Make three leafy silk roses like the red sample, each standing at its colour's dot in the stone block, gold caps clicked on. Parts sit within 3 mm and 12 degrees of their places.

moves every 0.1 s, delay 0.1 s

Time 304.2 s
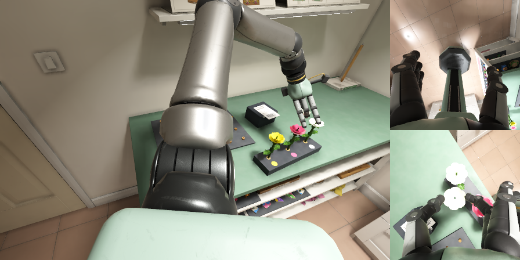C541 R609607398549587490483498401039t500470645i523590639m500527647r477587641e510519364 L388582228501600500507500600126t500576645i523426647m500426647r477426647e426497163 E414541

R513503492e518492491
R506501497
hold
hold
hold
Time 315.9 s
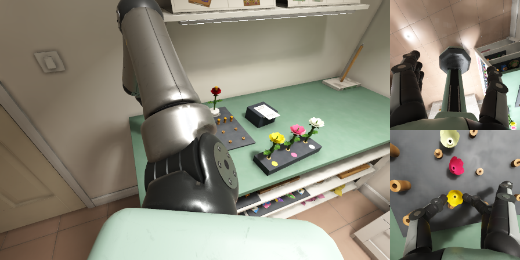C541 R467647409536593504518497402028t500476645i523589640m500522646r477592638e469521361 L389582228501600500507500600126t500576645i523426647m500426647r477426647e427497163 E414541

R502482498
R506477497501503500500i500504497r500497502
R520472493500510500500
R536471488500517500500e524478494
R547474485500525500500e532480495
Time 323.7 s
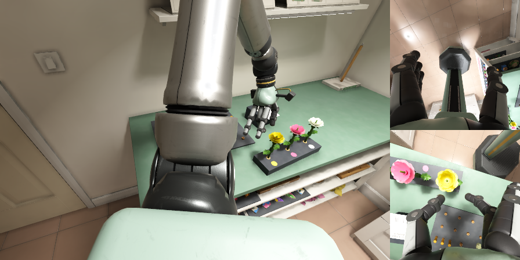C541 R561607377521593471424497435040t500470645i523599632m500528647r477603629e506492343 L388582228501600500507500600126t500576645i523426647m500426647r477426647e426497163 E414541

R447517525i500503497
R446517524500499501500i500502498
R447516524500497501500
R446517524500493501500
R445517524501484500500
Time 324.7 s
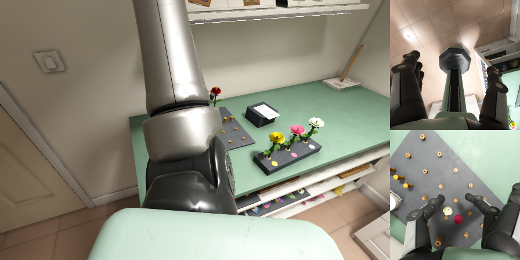C541 R502626403534593485467497406040t500470645i523603629m500528647r477603629e480503352 L389582228501600500507500600126t500576645i523426647m500426647r477426647e427497163 E414541

R451517521501475501500
R459517517501482501500
R475517510501491500500
R490515504501497500500
R498509501501499501500
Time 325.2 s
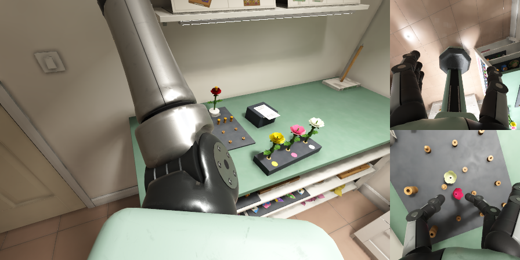C541 R482636412537593497501497400040t500470645i523603629m500528647r477603629e465513354 L389582228501600500507500600126t500576645i523426647m500426647r477426647e427497162 E414541

R500503500
hold
hold
R501499499
hold
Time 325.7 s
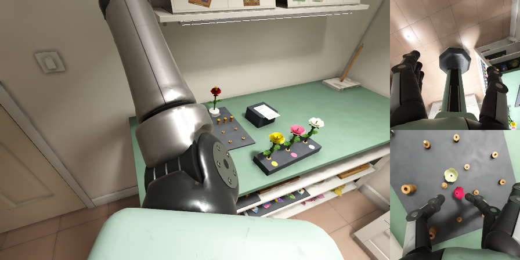C541 R481638413536593498501497400040t500470645i523603629m500528647r477603629e464515355 L389582228501600500507500600126t500576645i523426647m500426647r477426647e427497163 E414541

hold
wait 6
R509494500500503497500
R518491502500507494500
R525491503499511490500
R528494503499513489500
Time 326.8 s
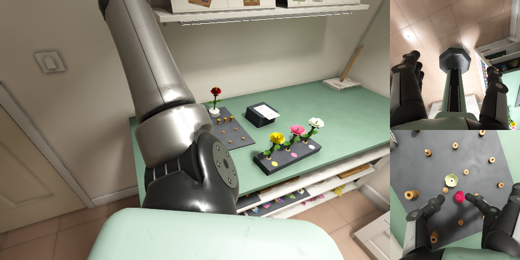C541 R485636414540592496496497400040t500470645i523603629m500528647r477603629e464515356 L389582228501600500507500600126t500576645i523426647m500426647r477426647e427497163 E414541

R520501503499508492500
R510508501500503497500
R503508499
R501503499
R501500499
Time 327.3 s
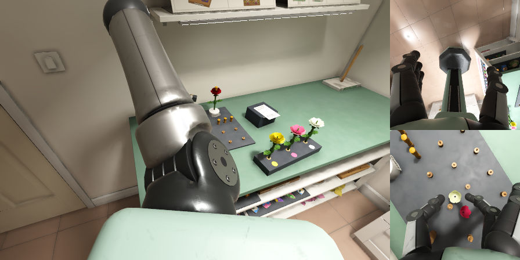C541 R493638414549587489483497401040t500470645i523603629m500528647r477603629e463522358 L389582228501600500507500600126t500576645i523426647m500426647r477426647e427497162 E414541

hold
hold
hold
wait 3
R501503499
R502509499
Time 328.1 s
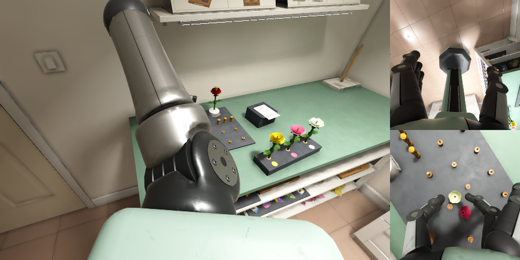C541 R493638415549587490483497401040t500470645i523603629m500528647r477603629e463522359 L389582228501600500507500600126t500576645i523426647m500426647r477426647e427497163 E414541

R502514499
R501516499
R501515499
R501513499
R501508499
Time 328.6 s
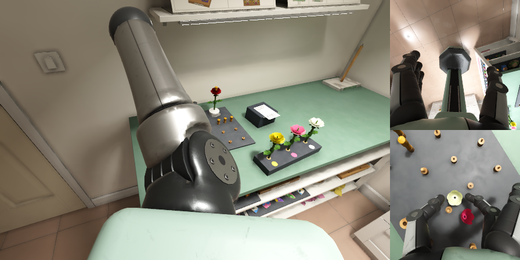C541 R494646415549586489483497401040t500470645i523603629m500528647r477603629e463527361 L389582228501600500507500600126t500576645i523426647m500426647r477426647e427497162 E414541

R501504499t500503500m500498500
Rt500506500m500494500
hold
Rt500506500m500494500
Rt500506500m500494500
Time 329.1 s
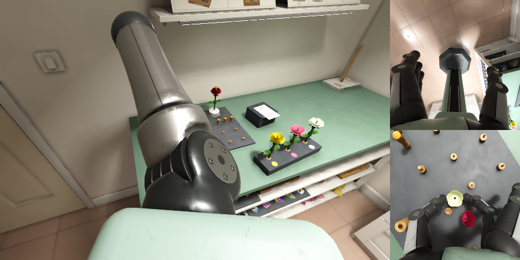C541 R494648415549587489483497401031t500475645i523603629m500523647r477603629e463529362 L389582228501600500507500600126t500576645i523426647m500426647r477426647e427497162 E414541

Rt500503499m500496499
Rt500504498i500495504m500492497r500497502
Ri500494505r500495504
Rt500506498i500494505m500491497r500494505
Ri500494505m500492498r500494505
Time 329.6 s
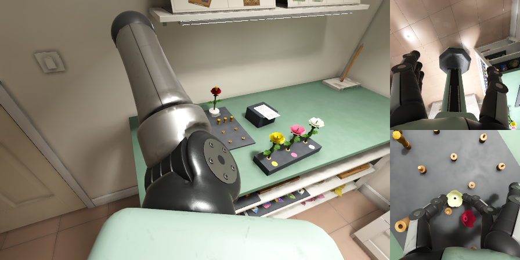C541 R494648415549587490483497401028t500476645i523598633m500521647r477599632e463529362 L389582228501600500507500600126t500576645i523426647m500426647r477426647e427497162 E414541

Ri500494505r500494505
Ri500493505r500495504
Ri500497502r500497502
R500498499r500500499
R500495499i500499500r500501499
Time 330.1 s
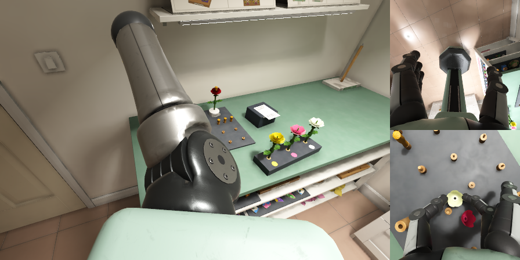C541 R494648415549587489483497401027t500476645i523590639m500521647r477591638e463529362 L389582228501600500507500600126t500576645i523426647m500426647r477426647e427497162 E414541

R501490499i500498501r500498501
R503482498i500497502r500495503
R507476498
R522473496e504482493
R539473493e509480493
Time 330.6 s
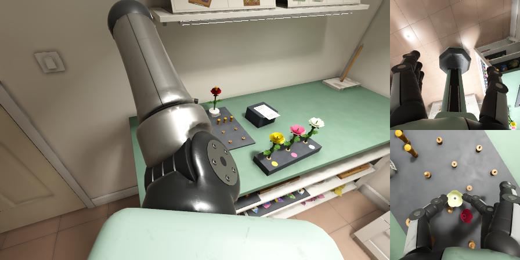C541 R496640414549587490484498401027t500476645i523588640m500521647r477588640e464524360 L389582228501600500507500600126t500576645i523426647m500426647r477426647e427497162 E414541

R551475491499500500500e515481496
R556478490e518484498
R559480490499500500500e518486499
R559480490499500500500e518489499
R559479490499500500500e518491500
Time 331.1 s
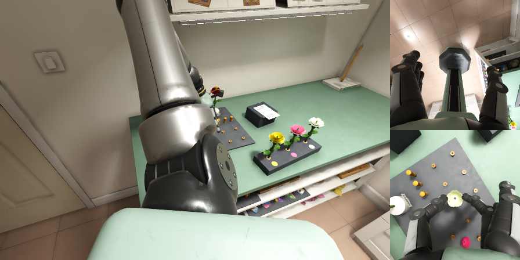C541 R523628410549587489484496401027t500476645i523587641m500521647r477587640e472514358 L389582228501600500507500600126t500576645i523426647m500426647r477426647e427497163 E414541

R558480489499500500500e518493501
R558480489499500500500e519495502
R557481490e520497503
R558480490499500500500e521499503
R557480490e522501504
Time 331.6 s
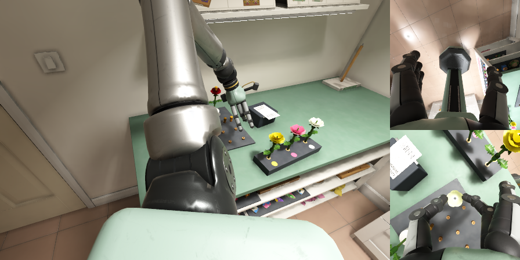C541 R554618405548587487484494402027t500476645i523587641m500521647r477587640e482509358 L388582228501600500507500600126t500576645i523426647m500426647r477426647e426498163 E414541

R558480490499500500500e524502504
R558480490e526503505
R557480490
R557481489499500500500
R559482489
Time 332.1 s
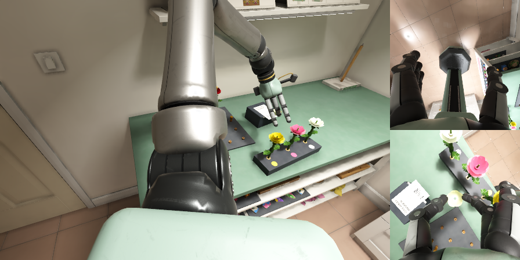C541 R585608400547587486483493402027t500476645i523587641m500521647r477587640e496510360 L388582228501600500507500600126t500576645i523426647m500426647r477426647e426497163 E414541

R558485490
R551495491500499500500
R543506492e536511499
R531511494e532507496
R519512496e524503495
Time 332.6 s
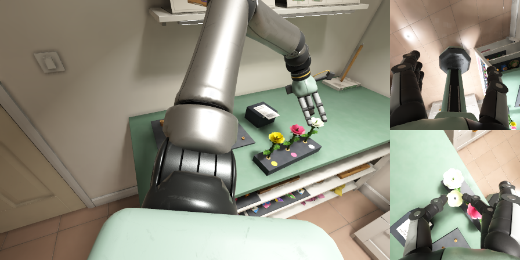C541 R611605396546587485484491402027t500476645i523587641m500521647r477587640e516514360 L388582228501600500507500600126t500576645i523426647m500426647r477426647e426497163 E414541

R509507497e514501496
R503503498e506501498
Re502501500
hold
hold
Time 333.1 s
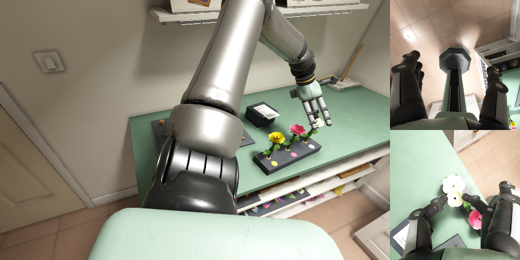C541 R615608396547587485484492402027t500476645i523587641m500521647r477587640e523515358 L388582228501600500507500600126t500576645i523426647m500426647r477426647e426497163 E414541

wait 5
R501499499
hold
hold
R508501497501500499500
R515502496503500499500
R517503496504500499500
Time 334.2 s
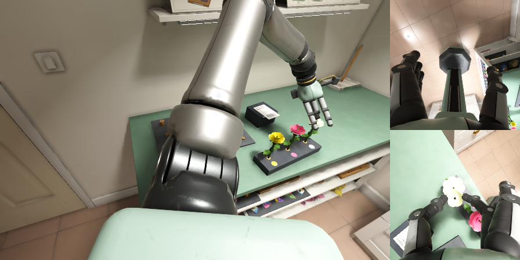C541 R617609395548587486484493402027t500476645i523587641m500521647r477587640e524515358 L388582228501600500507500600126t500576645i523426647m500426647r477426647e426497163 E414541

R515502496503501498500
R510502497
R505501498501500499500
hold
hold
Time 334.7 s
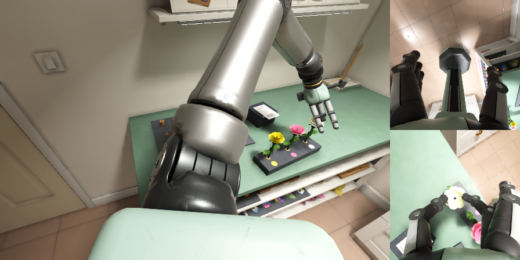C541 R622610394549586489484497401027t500476645i523587641m500521647r477587640e531514354 L388582228501600500507500600126t500576645i523426647m500426647r477426647e426497163 E414541

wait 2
R501501498
R501503498
R501504499
R500504499
R500504499
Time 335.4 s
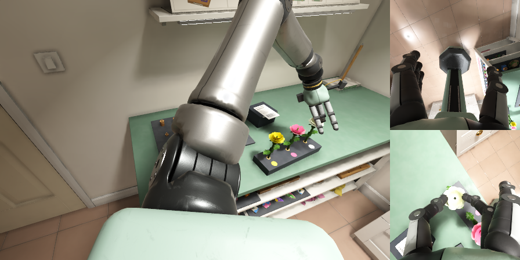C541 R622611394550586489484497401027t500476645i523587641m500521647r477587640e531515354 L388582228501600500507500600126t500576645i523426647m500426647r477426647e426497163 E414541

R501503499
hold
R501500499
hold
hold
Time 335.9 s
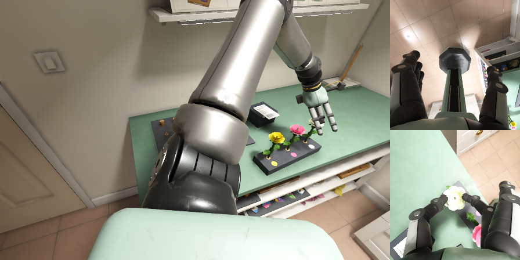C541 R622612394550586489484497401027t500476645i523587641m500521647r477587640e532515354 L388582228501600500507500600126t500576645i523426647m500426647r477426647e426497163 E414541

hold
Rt500503500m500496499
Rt500501500m500499500
Rt500499500m500501500
hold
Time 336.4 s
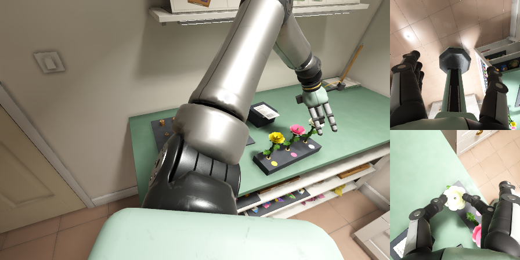C541 R622612394550586489484497401029t500476645i523587641m500522647r477587640e532515354 L388582228501600500507500600126t500576645i523426647m500426647r477426647e426497163 E414541

Rt500499500m500501500
Rt500498500
Rt500495500i500501499m500505500r500501499
Ri500508495r500508495
Ri500511492r500511493
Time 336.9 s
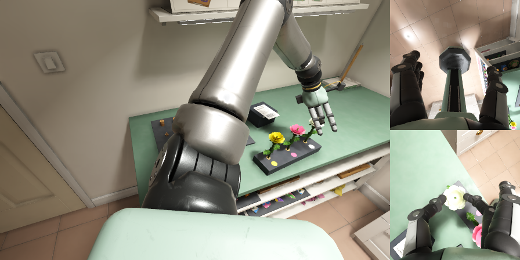C541 R622612394550586489484497401036t500472645i523588640m500526647r477588640e532515354 L388582228501600500507500600126t500576645i523426647m500426647r477426647e426497163 E414541

Ri500511492r500510493
Ri500504496r500507494
Ri500507494r500504496
Ri500504496
Ri500503497
